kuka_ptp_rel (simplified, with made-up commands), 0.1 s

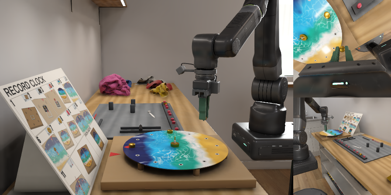R joints -47 26 95 0 59 77, 398 266 112, 0 -1 -100, -50 -87 1, 17. Torso joints 413. Base. Camera 607 1142 344, -2 -98 -19, -100 3 0

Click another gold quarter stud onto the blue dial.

PTP_REL {A1 -2.51, A2 1.52, A3 -2.49, A4 0.00, A5 0.96, A6 2.51}
GRIP(7.7)
